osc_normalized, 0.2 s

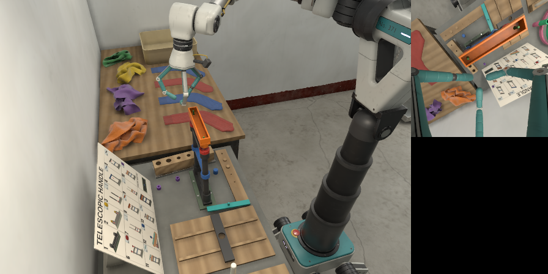R 577 -254 384, 12 5 -99, 87 47 13, 30, tips 0 -21 168, 19 11 168, -18 10 168. Base. Camera 708 573 951, -20 -73 -65, -96 27 -2

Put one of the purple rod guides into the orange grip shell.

[-0.001, -0.017, -0.004, 0.005, 0.000, 0.000, 0.65, 0.000, 0.000, 0.000, 0.000, 0.000, 0.000, 0.000, 0.000, 0.000, 0.037, -0.326, 0.156]
